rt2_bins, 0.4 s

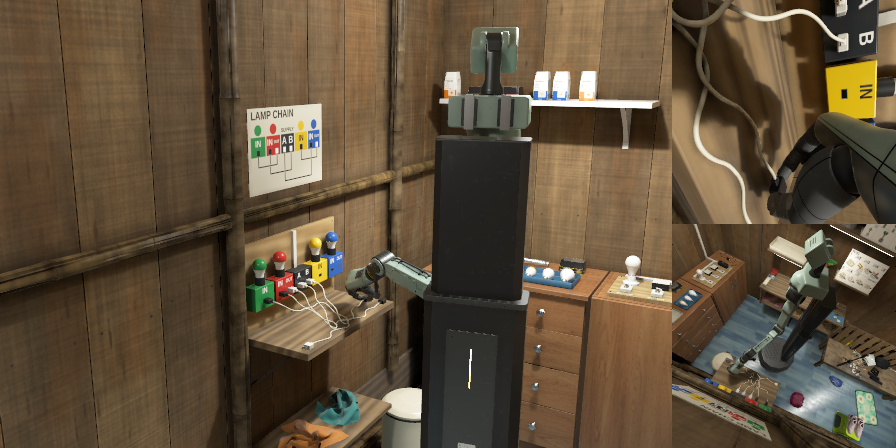R 447 469 32, 67 -5 -74, 8 100 0, 8, tips 19 37 148, 21 76 150, 8 52 78, -13 50 70. Base. Camera -1783 -185 843, 92 32 -22, 32 -95 0

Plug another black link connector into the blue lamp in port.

0 128 128 158 128 128 174 255 128 130 127 128 125 127 128 129 127 128 128 128 128 128 128
